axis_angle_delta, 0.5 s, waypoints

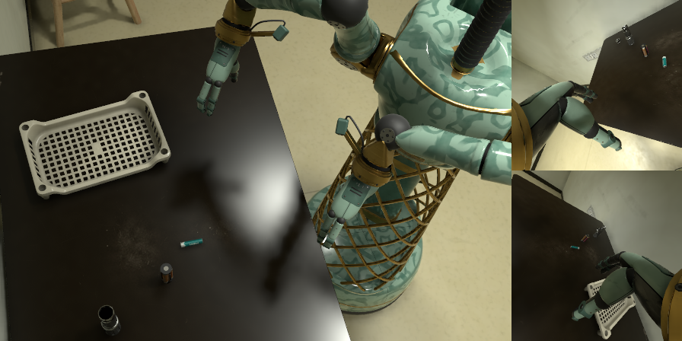R 256 -371 191, 0 2 -100, 100 -2 0, 80, tips 13 -7 104, 18 85 105, 3 86 105. L 368 -65 190, -4 -4 -100, -100 -4 5, 81, tips 13 8 104, 18 -86 105, 3 -87 105. Camera 872 -25 1172, -45 -18 -87, -51 86 9

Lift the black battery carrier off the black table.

right position: 9.8 1.7 -1.8; rotation: 0.67 -0.18 -0.72 11.5; gripper: 4.8; thumb: 0.1 2.1 0.0; index: 0.0 -1.7 0.0; middle: 0.0 -1.5 0.0
left position: 1.9 -0.6 -1.4; rotation: -0.59 0.54 0.60 33.8; gripper: 6.7; thumb: 0.0 -1.0 0.1; index: 0.0 0.7 0.1; middle: 0.0 0.5 0.0
